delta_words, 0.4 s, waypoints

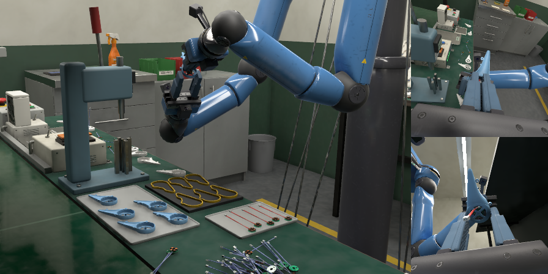R -41 143 1228, 24 -76 -60, -93 0 -37, 39. L -39 107 1220, -40 41 82, 88 -8 47, 7. Base. Camera 426, 0 24 97, 100 -1 0

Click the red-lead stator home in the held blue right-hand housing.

R right 1 up 3 near 3 tipaway 0 close 10 L left 2 down 7 away 6 open 2 B500500500
